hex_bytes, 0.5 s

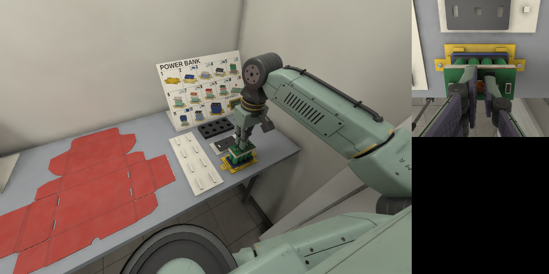R 130 384 351, 0 100 0, 89 0 46, 7. Base. Head -22 46. Camera 490, 0 72 70, 100 0 0

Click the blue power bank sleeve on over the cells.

8057F5808800800800D05800800800800800
